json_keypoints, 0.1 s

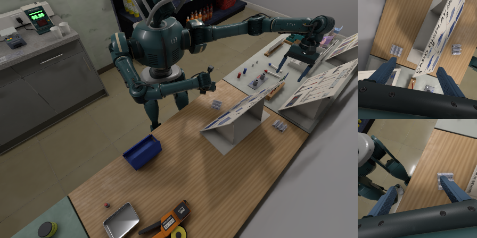R 303 180 151, -51 29 -81, 50 87 0, 95. L 497 505 325, 16 -25 -95, -83 -55 1, 87. Base. Camera 937 -158 866, -55 16 -82, 30 95 -2
{"right": {"points": [363.5, 145.4, 248.1, 274.2, 130.7, 150.7, 331.1, 230.2, 150.9]}, "left": {"points": [477.1, 535.2, 439.5, 451.7, 475.1, 325.3, 541.3, 534.4, 324.8]}, "base": [0.0, 0.0, 0.000]}

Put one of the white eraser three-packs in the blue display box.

{"right": {"points": [363.6, 145.5, 247.9, 274.2, 130.8, 150.5, 331.2, 230.3, 150.8]}, "left": {"points": [477.4, 534.8, 439.5, 451.9, 474.9, 325.2, 541.6, 534.2, 324.8]}, "base": [1.0, 12.1, -0.014]}
